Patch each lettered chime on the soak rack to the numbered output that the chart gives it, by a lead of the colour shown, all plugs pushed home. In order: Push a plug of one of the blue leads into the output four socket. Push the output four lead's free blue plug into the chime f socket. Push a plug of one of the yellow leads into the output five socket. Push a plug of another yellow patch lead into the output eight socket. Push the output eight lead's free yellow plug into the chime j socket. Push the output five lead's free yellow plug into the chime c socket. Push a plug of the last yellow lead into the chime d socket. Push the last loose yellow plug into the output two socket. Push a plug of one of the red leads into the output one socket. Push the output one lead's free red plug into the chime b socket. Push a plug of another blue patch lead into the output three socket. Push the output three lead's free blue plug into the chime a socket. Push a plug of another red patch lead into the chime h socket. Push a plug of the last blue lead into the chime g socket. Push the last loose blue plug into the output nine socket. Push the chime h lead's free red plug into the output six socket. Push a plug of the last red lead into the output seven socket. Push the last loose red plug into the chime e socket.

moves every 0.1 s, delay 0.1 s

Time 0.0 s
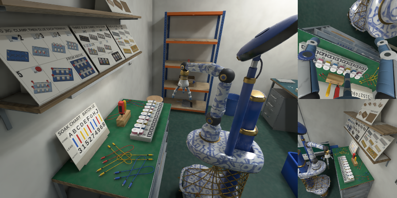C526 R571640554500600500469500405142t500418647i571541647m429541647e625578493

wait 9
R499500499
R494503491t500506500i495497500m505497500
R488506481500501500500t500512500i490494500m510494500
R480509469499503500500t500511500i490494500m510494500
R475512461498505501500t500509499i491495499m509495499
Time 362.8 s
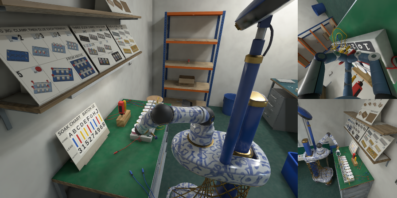C526 R503686500527556579409541502001t500492633i506504629m493507633e514593400

hold
hold
R500500501
hold
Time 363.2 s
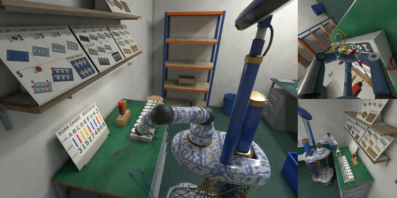C526 R503686499526556579409540502001t500492633i506504630m493507634e514593400

hold
hold
R498503503
R497507506501499500500
R497508506
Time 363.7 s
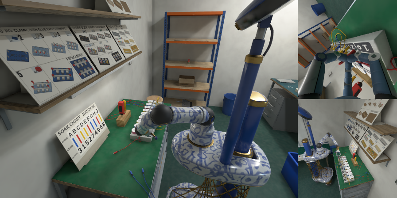C526 R502687500526556579409541502001t500492633i506504630m493507634e513595400

R499506505
R499504504
R499504504
R499503503
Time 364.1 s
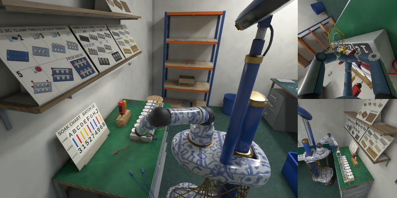C526 R501690502526555579409541501001t500492633i506504630m493507634e511598401

R499503503
R499503503
R499503503
R500502502499500501500i497498499m508492493
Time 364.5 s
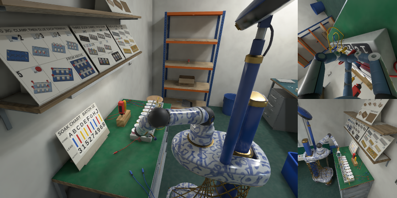C526 R501691504526555579409541501001t500492633i506504629m493507634e510599402

R500502500497500501500t500507495i496498498m509492492
R500502498494500502500t500508494i495497497m510491491
R500502497492500503500
R500502498491500503500
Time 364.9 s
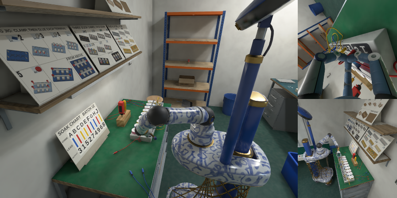C526 R501691503525560576408539499001t500492633i506504629m492507634e510593405

R500502499492500502500t500508495
R500502499493500502500
R500502499495500502500
hold
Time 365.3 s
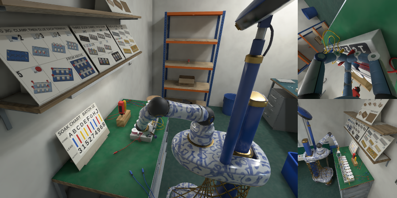C526 R501691503523568570407535496001t500492633i506504630m492506634e511587411

hold
hold
R500503500
R500504500499500500500
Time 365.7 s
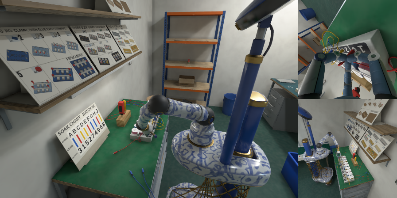C526 R501691503522569569406535495001t500492633i506504630m492506634e511587411

R500505500
R499506500
R499507500
R500507501
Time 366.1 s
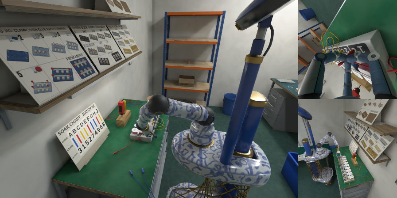C526 R501693503522569568406535495001t500491633i506503630m492506634e510587412

hold
R500504500
R500503500
R500501500
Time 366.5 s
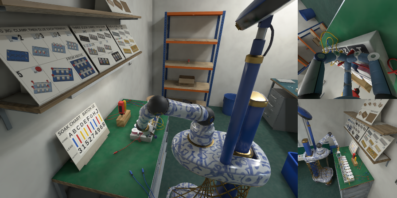C526 R501693503522569568406535495001t500491633i506503630m492506633e510587412

R499500500
R499499499
hold
hold
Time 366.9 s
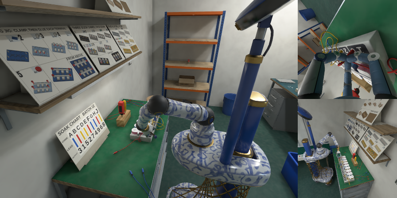C526 R501693502522570568406535495001t500492633i506503630m492506634e510587412

R500500500
hold
Ri497498498m509493493
Rt500505497i499500500m506494495
Ri501500500m505495496
Rt500501498i503501501m502497497
Rt500495499i506503502m497500498
Rt500491499i508505502m493502499
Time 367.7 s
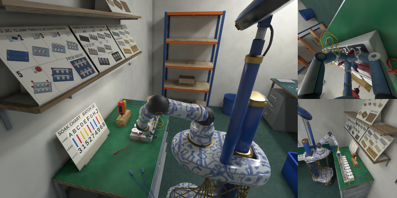C526 R501693502522570568406535495004t500490633i509505631m492507633e510587412

Rt500491500i507504502m492503500
Rt500494500m494503500
Rt500498500m497501500
hold
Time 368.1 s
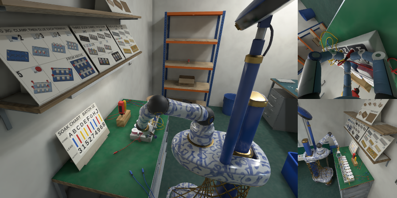C526 R501693502522570568406535495020t500482633i515508633m484509633e510587412

R500499499
R497493493
R494487486500501501500
R487483479499504505500
R482483476498508511500
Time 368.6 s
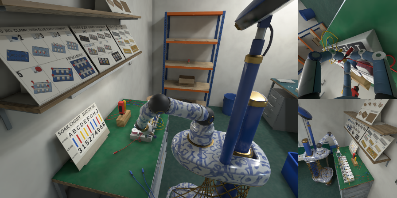C526 R499689498522570568406533496020t500482633i515509633m484509633e514582410

R481488479496515518500
R482493484494519523500
R483497488492522524500
R484498489491523524500
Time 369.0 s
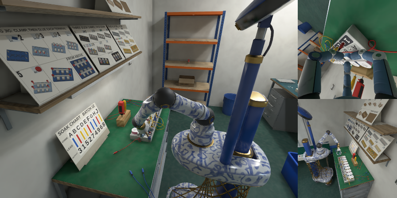C526 R491685490515579559402507516020t500482633i515509633m484509633e518574413

R484499490491524523500
R484499491490525523500
R484499491489526521500
R484499491488526520500
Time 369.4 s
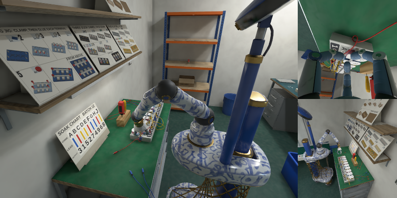C526 R484685485506590544416481550020t500482633i515509633m484509633e520568420

R484499490488526519500
R484499490487527518500
R484499490486528516500
R484499491485528515500e502492523
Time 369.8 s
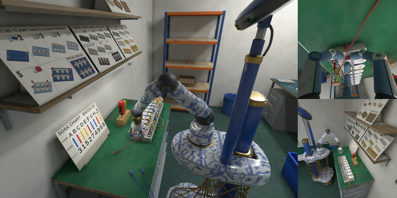C526 R477685481495596528448474581020t500482633i515509633m484509633e521563429

R484500490484528514500e502493524
R485500490483527513500e502494525
R484500491483527511500e502495526
R484500490482528510500e501497526
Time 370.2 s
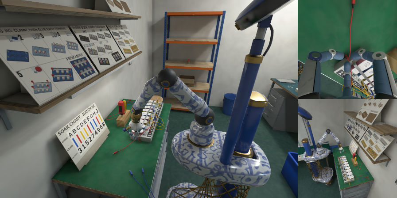C526 R470685476484598510489488599020t500482633i515509633m484509633e522561438

R484500490481528509500
R485499490480528507500
R484499490479527506500
R484500490478527505500
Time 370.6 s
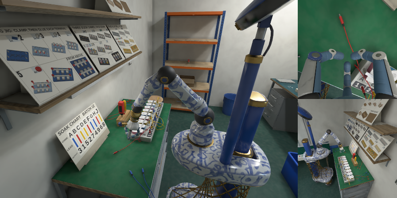C526 R463685472473596493530515594020t500482633i515509633m484509633e521561447

R484501491478527504500
R484501490478525502500
R482503488479522501500
R481505487481519501500
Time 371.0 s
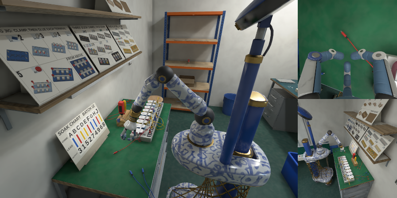C526 R456685467463590476560543568020t500482633i515509633m484509633e519564453

R485510489488512500500
R490513493495505500500
R495511495
R498506498
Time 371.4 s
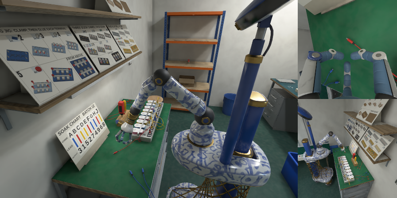C526 R450689463459586469569551552020t500482633i515509633m484509633e515569456

hold
hold
hold
R493511499500499500500
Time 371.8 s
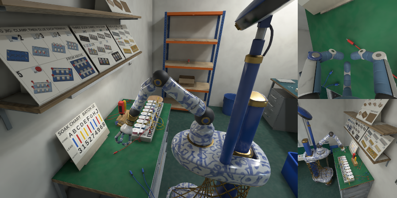C526 R450690463459586469568551552020t500482633i515509633m484509633e515569456

R486522498
R481529498500498500500
R482528498500498501500e482529501
R488525499500498501500
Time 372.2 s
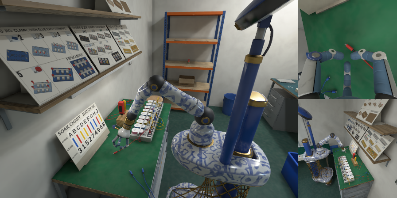C526 R443700462460586468567551554020t500482633i515509633m484509633e508580457

R494520499
R498515499
R500512500
R500510500
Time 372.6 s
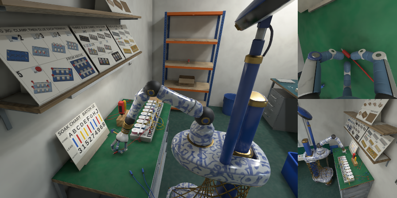C526 R442707461460586467566552554020t500482633i515509633m484509633e505586458

R500509501
R500506500
Ri501502501
Ri501503501m501503501
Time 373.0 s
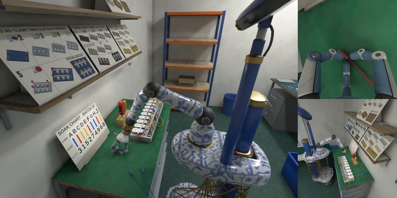C526 R442709462460586468566551554018t500482633i515506632m484507632e504587458

Ri501504501
Rm501504502
Ri501505502
Rt500503500i498502502m502502502
Rt500505500i496500501m504500501
Rt500505500
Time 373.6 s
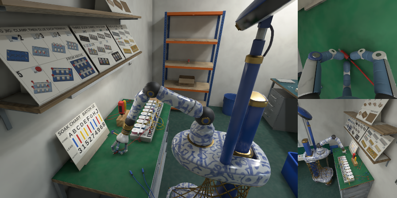C526 R442709462460586468567551554016t500484633i515507632m485507632e504587458

Rt500502500i495499500m505500500
Rt500499500i495499500m505499500
Ri495499500m505499500
Ri495499500m505499500
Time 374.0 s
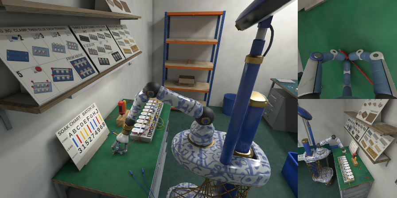C526 R442709462460586468566552554010t500485632i511505633m488505633e504587458

Ri495499500m505499500
Ri495499500m505499500
Ri498501499m502501499
Rt500503499i495499497m505500497
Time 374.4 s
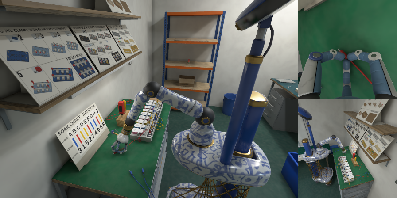C526 R442709462460586468566552554008t500484632i510503633m490503633e504587458

Rt500504498i495499496m506499496
hold
R499501499
R499497499t500501500
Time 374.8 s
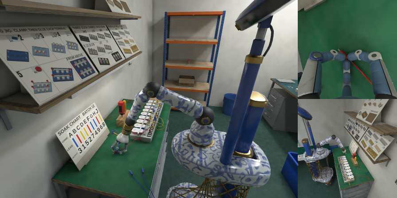C526 R442709462460586468566551554006t500487630i509504632m491503633e505587458

R499492499i494499496m506499496
R500487500i493498496m506499496
R501481500t500501500m507498495
R500478500i492498495m508498495
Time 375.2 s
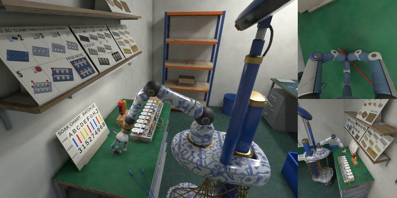C526 R442704462460586468566552554006t500487631i509503632m491503632e506583457

R500476500t500502499i491498494m509498494
R500478500t500502499i491497494m509497494
R500485499t500502499i490497493m510497493
hold
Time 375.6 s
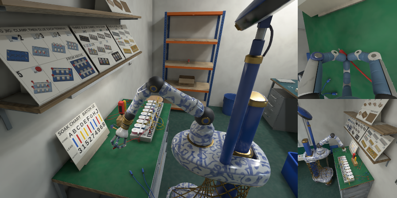C526 R442695461460586468566552554005t500488630i509503632m491503632e509577455

Rt500504498i490496493m510496493
hold
Rt500503499
Rm511496493
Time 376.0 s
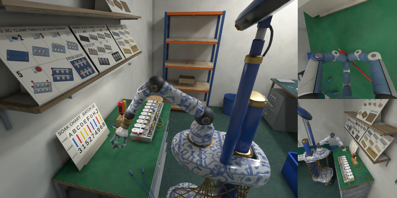C526 R442695461460586468566552554002t500491629i509502632m491502632e509577455

Ri490497493
R501494501t500502500
R503484501i489497493
R506472502501497501500
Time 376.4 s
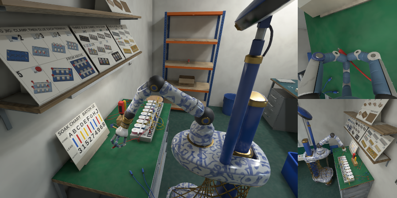C526 R442693462460586468566552554002t500491629i509502632m491502633e511575455

R509461503502493503500
R513456503504489506500m511497493
R517456504506485508500
R519460505508481509500
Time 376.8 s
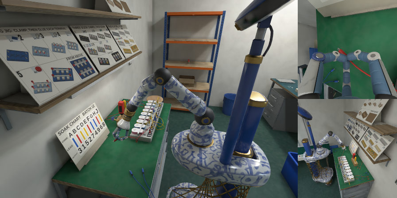C526 R447676463458584467554553566002t500491629i509502633m491502633e521563454

R520463506509479511500e528475500
R522467506509478512500
R526469506509477512500t500502499
R529472507510477512500
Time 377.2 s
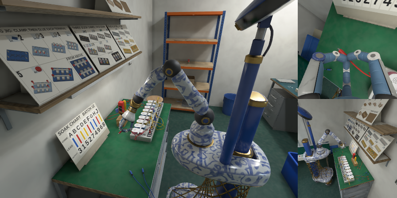C526 R458660466454581464517548586002t500491629i509502633m491502633e533553455

R531476508510478512500
R534480509511478512500
R536483510511479512500
R537486510511479513500
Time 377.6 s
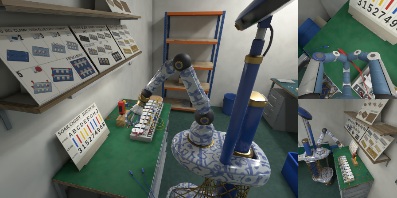C526 R470652469451579463487535593002t500491629i509502633m491502633e547546456

R537489510511479513500
R538492510511478513500
R539494510512479512500
R540496510512479513500
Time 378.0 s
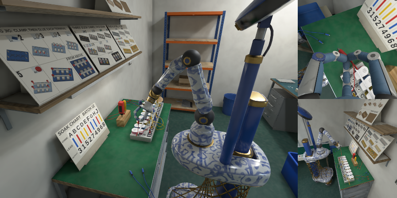C526 R486649473447575461455514588002t500491629i509502633m491502633e557542457

R539497511512480513500
R539499511512480513500
R540500511513480513500
R539500511513480514500
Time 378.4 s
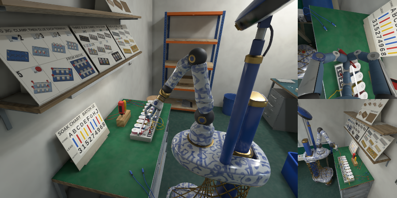C526 R504648478444572459430485570002t500491629i509502633m491502633e565540458

R538500512513481513500
R529501519513481513500
R511501528513481514500
R496502536514481514500
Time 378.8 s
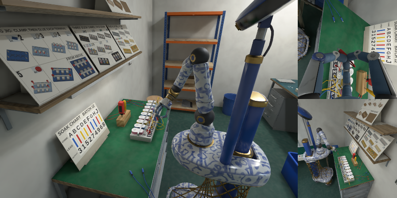C526 R513648485441568457421462548002t500491629i509502633m491502633e564541463

R488503538514482514500
R486506537514483515500
R485509537514483515500
R486514535515484515500
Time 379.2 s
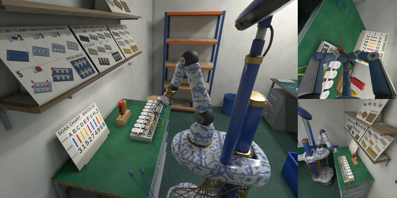C526 R508650501439565454423439517002t500491629i509502633m491502633e555548476

R487519532515484515500
R488525529515484516500
R489531526515485516500
R491536522515487514500e486531533
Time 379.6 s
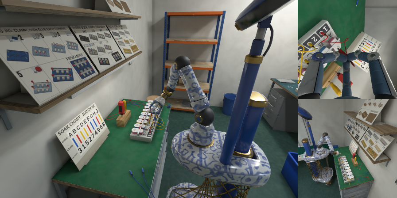C526 R503660513436561452438423486002t500491629i509502633m492502633e549559491

R493541519513488513500e487534532
R494544516510491510500
R496545513507495506500
R497539508504498503500
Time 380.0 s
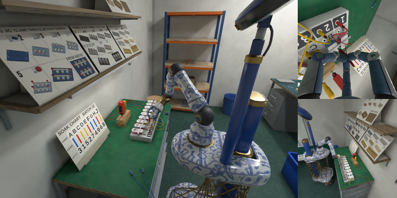C526 R500677520435558451453419466002t500491629i509502633m492502633e544574504

R498529503
R499519501
R500510501
hold
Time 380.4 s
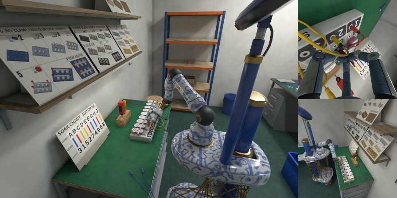C526 R499686521434558452454418465002t500491629i509502633m492502633e543581508

R501501500
hold
R500500500
hold
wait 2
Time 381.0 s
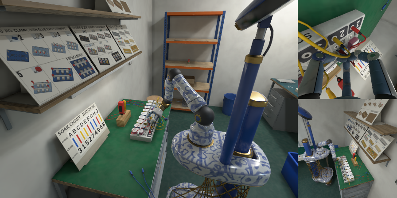C526 R500687521434558452454419465002t500491629i509502633m492502633e543581508

R497503500500500501500
R493506500500500502500
R493507500
R494505499
R496504499
